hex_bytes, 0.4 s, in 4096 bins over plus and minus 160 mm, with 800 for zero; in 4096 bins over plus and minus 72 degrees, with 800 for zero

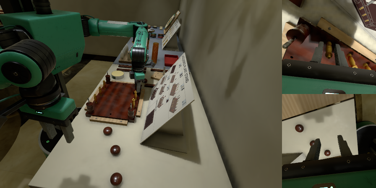R -199 326 246, 0 100 0, -98 0 21, 43. L 3 468 704, 0 100 0, 27 0 -96, 28. Base. Camera 514, 3 58 81, 100 -5 0

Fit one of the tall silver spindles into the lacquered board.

8008008008008008009C381F7EB644800800800BF1800800800
